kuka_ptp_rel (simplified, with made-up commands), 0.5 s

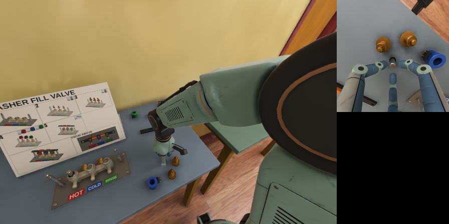R joints -17 3 126 -4 44 -80, 326 105 986, -1 0 -100, -17 99 0, 28, tips 0 -22 146, 20 11 146, -19 11 146. Torso joints 260. Base. Camera 53 182 1516, 70 -25 -67, -33 -94 0

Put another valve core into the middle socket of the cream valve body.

PTP_REL {A1 -0.05, A2 1.91, A3 1.38, A4 -0.75, A5 -3.61, A6 0.74}
GRIP(12.6)
SET_thumb({thumb_x 0.0, thumb_y 4.4, thumb_z 0.0})
SET_index({index_x -3.3, index_y -1.7, index_z 0.1})
SET_middle({middle_x 3.3, middle_y -1.4, middle_z 0.1})
